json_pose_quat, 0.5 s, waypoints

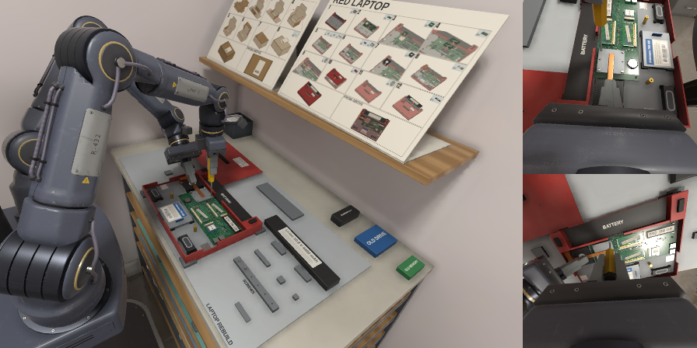R 475 23 139, 0 0 -100, -18 -98 -1, 16. L 449 113 49, 0 -71 -70, -100 -1 0, 0. Base. Camera 134 -632 620, 53 64 -55, 81 -58 10
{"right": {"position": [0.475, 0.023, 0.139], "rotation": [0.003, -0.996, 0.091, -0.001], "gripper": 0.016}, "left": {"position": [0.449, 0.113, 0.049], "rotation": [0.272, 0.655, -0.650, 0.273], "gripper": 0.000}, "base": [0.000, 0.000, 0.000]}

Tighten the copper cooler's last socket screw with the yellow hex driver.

{"right": {"position": [0.473, 0.022, 0.137], "rotation": [0.002, -0.775, 0.633, 0.000], "gripper": 0.000}, "left": {"position": [0.449, 0.112, 0.047], "rotation": [0.271, 0.656, -0.650, 0.272]}}
